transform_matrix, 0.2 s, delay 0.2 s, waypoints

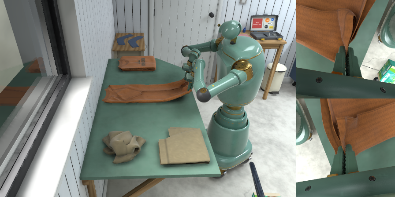R 401 -92 86, 23 1 -97, 97 1 23, 3. L 402 79 85, 23 0 -97, -97 -1 -23, 4. Base. Camera 761 1638 1039, -3 -83 -55, -100 3 0
right matrix: -0.014 0.973 0.232 0.401 1.000 0.012 0.011 -0.092 0.008 0.232 -0.973 0.086; gripper: 0.003
left matrix: 0.009 -0.974 0.228 0.402 -1.000 -0.010 -0.003 0.079 0.005 -0.228 -0.974 0.085; gripper: 0.004
base: 0.000 0.000 0.000

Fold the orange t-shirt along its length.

right matrix: -0.014 0.974 0.226 0.402 1.000 0.012 0.007 -0.092 0.004 0.226 -0.974 0.124; gripper: 0.000
left matrix: 0.007 -0.972 0.236 0.401 -1.000 -0.009 -0.005 0.079 0.007 -0.236 -0.972 0.123; gripper: 0.000
base: 0.000 0.000 -0.001
